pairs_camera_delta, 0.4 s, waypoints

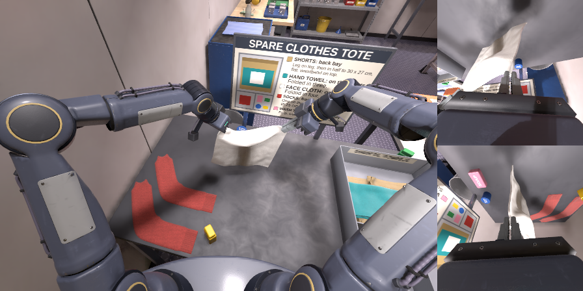R 243 -63 703, -50 32 81, -34 78 -52, 4. L 13 -63 701, 32 28 91, -77 -48 42, 3. Base. Head 0 49. Camera 783, 0 -66 -75

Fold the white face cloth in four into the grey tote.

R: position x=+4 y=+1 z=-1 rotation rx=+0.2 ry=-0.3 rz=+0.3 grip=+2 | L: position x=+4 y=+1 z=-2 rotation rx=+0.1 ry=-0.2 rz=+0.2 grip=-3 | base forward=-66 left=-69 turn_left=-10.5 | head pan=+0.0 tilt=-0.1
